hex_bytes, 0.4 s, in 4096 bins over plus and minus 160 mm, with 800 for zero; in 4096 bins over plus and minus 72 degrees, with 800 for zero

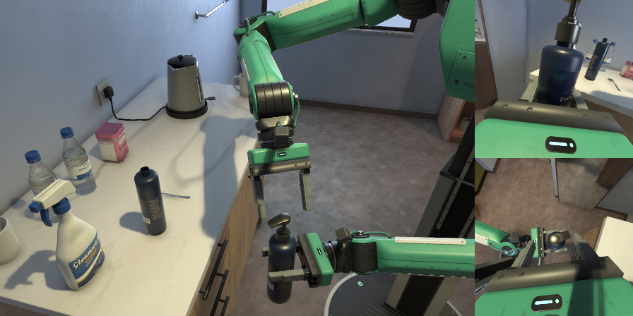R 90 476 495, 12 85 -52, -98 1 -22, 80. L 69 629 481, -99 -1 -14, -14 0 99, 55. Camera 850, 0 58 81, 100 0 0

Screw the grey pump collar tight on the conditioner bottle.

8448038038816D63C345F8008008008008008008CA
